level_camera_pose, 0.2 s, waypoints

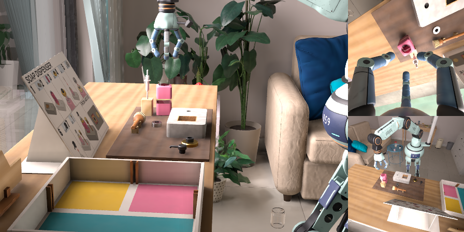R -25 303 1902, -1 100 0, -86 0 -51, 55, tips 0 -36 147, 31 18 147, -31 18 147. Base. Camera 537, 0 27 96, 100 -1 0
R494576726499600500414500449055t500500500i500500500m500500500 B500500500

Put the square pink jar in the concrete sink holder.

R493581726499600500414500449055
